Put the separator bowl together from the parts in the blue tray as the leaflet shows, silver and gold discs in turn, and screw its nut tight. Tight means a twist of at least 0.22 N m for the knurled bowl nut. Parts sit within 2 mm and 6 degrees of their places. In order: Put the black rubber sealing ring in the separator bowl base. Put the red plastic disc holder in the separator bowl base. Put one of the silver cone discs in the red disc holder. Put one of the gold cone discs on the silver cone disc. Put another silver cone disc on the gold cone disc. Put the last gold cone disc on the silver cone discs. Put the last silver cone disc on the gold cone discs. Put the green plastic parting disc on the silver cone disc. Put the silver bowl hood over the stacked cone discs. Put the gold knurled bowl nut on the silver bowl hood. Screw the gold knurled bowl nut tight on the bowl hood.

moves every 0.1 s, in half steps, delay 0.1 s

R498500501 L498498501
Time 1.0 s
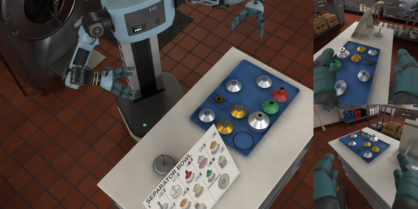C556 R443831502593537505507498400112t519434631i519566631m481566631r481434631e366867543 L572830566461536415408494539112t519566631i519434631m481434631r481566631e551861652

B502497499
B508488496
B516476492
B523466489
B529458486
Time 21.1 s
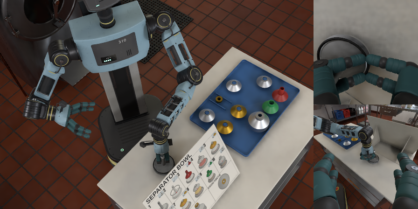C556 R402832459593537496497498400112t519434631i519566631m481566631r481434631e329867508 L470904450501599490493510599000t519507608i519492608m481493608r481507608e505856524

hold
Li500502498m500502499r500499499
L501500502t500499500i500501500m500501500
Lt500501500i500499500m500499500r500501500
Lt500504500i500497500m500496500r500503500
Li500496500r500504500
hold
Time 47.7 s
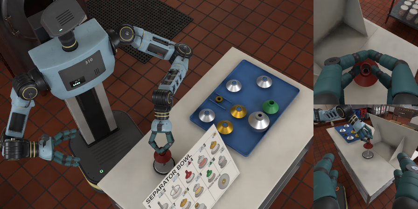C556 R390831428591537520522498403112t519434631i519566631m481566631r481434631e307867457 L471865438492568427401500511000t519509626i519498623m481485630r481516630e496847550

Lt500512504i500484506m500502499r500499499
L500502503m500502499
L498512501t500495498i500506497m500518492r500482493
L498524501t500480491i500526485m500532482r500467482
L498536501t500474486i500534477m500539474r500461474
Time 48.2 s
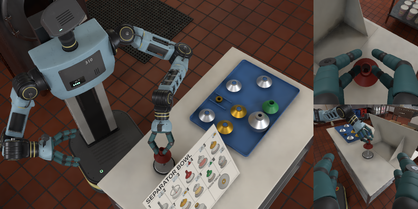C556 R390831428591537520522498402112t519434631i519566631m481566631r481434631e307867457 L471866438492568427401500511009t519515628i519489627m481485630r481517630e496848550

L498544501t500483490i500524483
L498550501t500492496i500512493m500531482r500469482
L498550501t500498500i500504499m500523489r500477489
L500550503t500504502i500495503m500514494r500486494
L500550503t500510504i500487506m500505499r500495499
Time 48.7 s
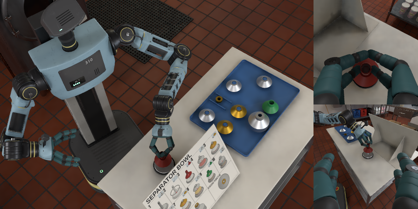C556 R390831428591537520522498402112t519434631i519566631m481566631r481434631e307867457 L471876438492568427401500511000t519509626i519498623m481485630r481516630e494851551

L500548503t500511504i500485506m500502500r500499500
L500544503t500502501i500496502m500510496r500490497
L500536503t500487494i500517491m500526487r500474487
L500526503t500475487i500533478m500539474r500461475
Lt500479488m500538474r500461474e500498500
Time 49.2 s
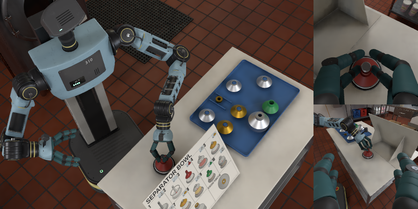C556 R390831428591537520522498402112t519434631i519566631m481566631r481434631e307867457 L471885438492568427401500511000t519510627i519496624m481485630r481516630e492854553

Lt500488494i500517489m500535478r500465478
Lt500495497i500508495m500527485r500472485
Lt500501500i500499500m500519491r500481491
Lt500507503i500491504m500510496r500490496
Lt500511505i500484507m500501500r500499500
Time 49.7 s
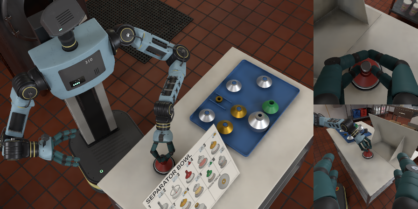C556 R390831428591537520522498402112t519434631i519566631m481566631r481434631e307867458 L471886438492568427401500511000t519510626i519497623m481485630r481516630e492854553

Lt500510504i500486506
Lt500497499i500504499m500516494r500484494
L500500500t500481491i500525486m500531483r500469483
Lt500474486i500535476m500539473r500460474
Lt500482489i500526481r500461474
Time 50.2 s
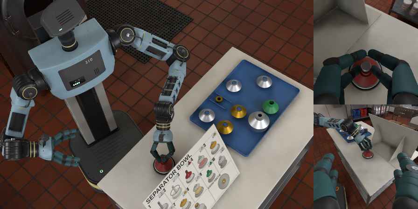C556 R390831428591537520522498402112t519434631i519566631m481566631r481434631e307867458 L471886438492568427401500511000t519508626i519497624m481485630r481516630e492854553

Lt500489494i500516489m500534478r500465478
Lt500495497i500509494m500528484r500472484
Lt500509503i500490504m500509496r500490496
Lt500521505i500473507m500490500r500508500
Lt500522505i500470508m500486501r500512501
Lt500515503i500478505m500485501r500513501
Lt500505501i500490502m500491501r500509501
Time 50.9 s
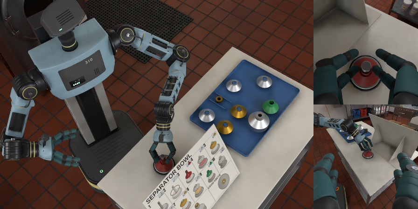C556 R390831428591537520522498402112t519434631i519566631m481566631r481434631e307867458 L471886438492568427401500511037t519528631i519475630m481477631r481523631e492854553

Lm500497500r500503500
Lt500499500i500500501
Li500501500m500501500
Lt500499500
Lt500499500
Lt500499500
Lt500499500
Lt500499500i500501500
Lt500499500
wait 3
L504480512500498500500t500509500i500490500m500490500r500509500
L512462526502494499500t500521500i500479500m500478500r500521500
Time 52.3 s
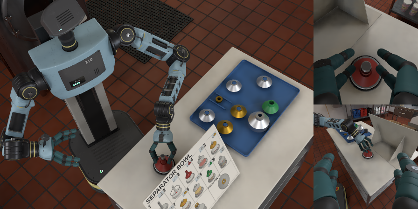C556 R390831428591537520522498402112t519434631i519566631m481566631r481434631e307867458 L471886438492568427401500511041t519529631i519472631m481472631r481529631e492854553

L528458557502490499500t500521500i500479500m500479500r500521500
L543466588503484500500m500485500
L554484609503482500500
L560498620503482500500i500497500r500503500
L565510621506484501500
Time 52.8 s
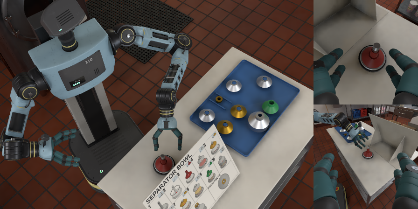C556 R390831428591537520522498403112t519434631i519566631m481566631r481434631e307867458 L479880453499569427400500501084t519551631i519450631m481450631r481550631e496847565

L571514619506484501500
L579516616506484501500
L587516610504486499500
L595516604504486499500
L600516597504484499500
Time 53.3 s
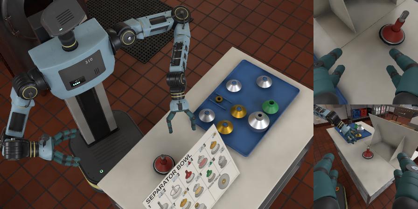C556 R390831428591537520522498403112t519434631i519566631m481566631r481434631e307867458 L495883476507571430400500490086t519551631i519449631m481449631r481551631e497826587

L606518591503484500500
L608522584503482500500e483436520
L605530577503484500500
L594538569504486499500
L570544553
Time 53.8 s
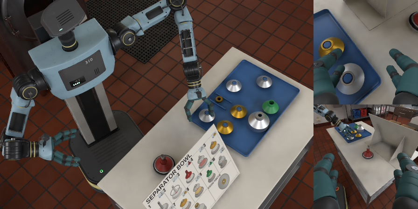C556 R390831428591537520522498403112t519434631i519566631m481566631r481434631e307867457 L517888493514572432402499479086t519551631i519449631m481449631r481551631e493807593

L545542534502494499500
L520530517
L509516508
hold
hold
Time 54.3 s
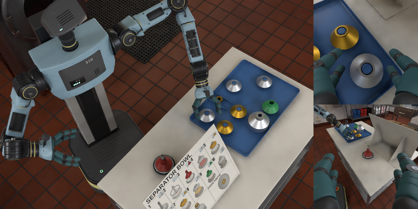C556 R390831428591537520522498403112t519434631i519566631m481566631r481434631e307867457 L524895499516573433403500476086t519551631i519449631m481449631r481551631e494808593

hold
L497504500
L496510498
L494514499
L496516501
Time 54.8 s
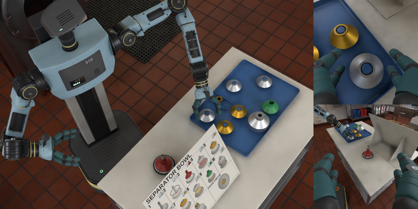C556 R390831428591537520522498402112t519434631i519566631m481566631r481434631e307867457 L524896499516573434403500476086t519551631i519449631m481449631r481551631e494809592

hold
hold
hold
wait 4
L497498500
hold
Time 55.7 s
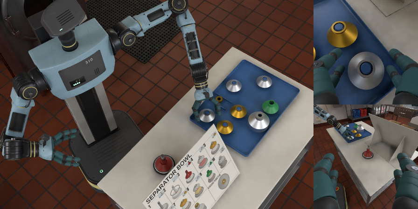C556 R390831428591537520522498402112t519434631i519566631m481566631r481434631e307867457 L524898499516573434403500476086t519551631i519449631m481449631r481551631e494811592

hold
hold
Lm500506500r500493500
Lm500510501r500490501
Lr500490501
